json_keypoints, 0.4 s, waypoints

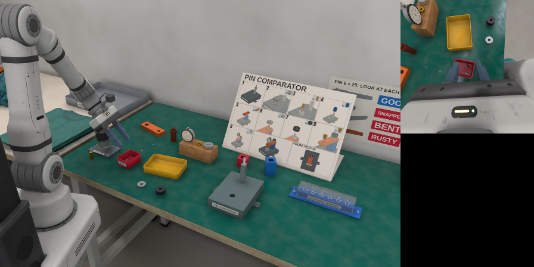R 350 -138 108, -10 -61 -79, -99 16 -1, 39. Camera -673 -610 746, 86 16 -49, 18 -98 0
{"arm": {"points": [361.7, -64.5, 202.8, 379.1, -142.6, 108.6, 321.0, -132.9, 108.3]}}

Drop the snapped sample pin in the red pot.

{"arm": {"points": [324.0, -52.2, 246.4, 356.7, -132.8, 152.3, 267.6, -117.9, 151.9]}}
